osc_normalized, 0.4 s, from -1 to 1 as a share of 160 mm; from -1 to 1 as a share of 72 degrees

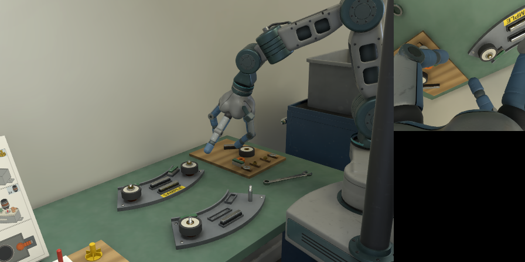R 488 105 146, 32 8 -94, 85 43 32, 54, tips 0 -36 157, 124 0 138, 0 36 157, -124 0 138. Camera -448 787 582, 80 -49 -34, -53 -85 -4

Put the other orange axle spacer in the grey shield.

[0.306, -0.472, -0.145, 0.023, 0.054, -0.231, 0.33, 0.000, 0.000, 0.000, 0.000, 0.000, 0.000, 0.000, 0.000, 0.000, 0.000, 0.000, 0.000]
